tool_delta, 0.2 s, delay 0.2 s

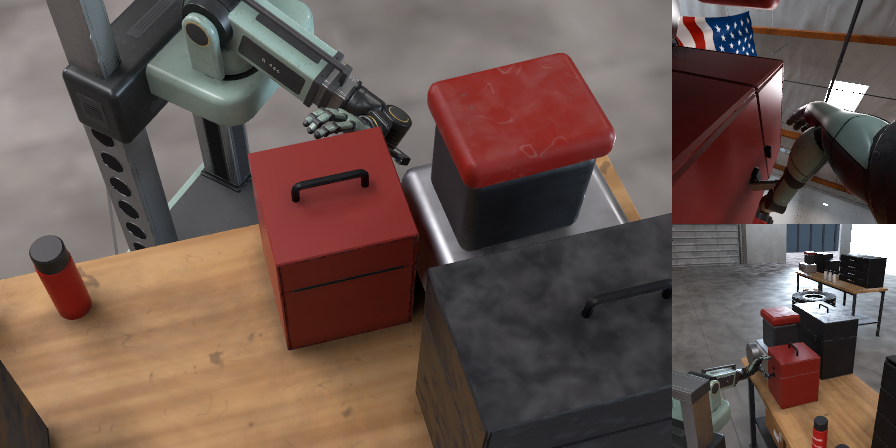R -67 1372 1103, -72 3 -69, -2 -100 -2, 96, tips 15 -17 119, 21 113 120, 4 113 121, -12 116 116. Camera 2487, -2 82 57, 100 2 0

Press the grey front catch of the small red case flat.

R495528512500496500500t500496498i500501499m500502499r500500500
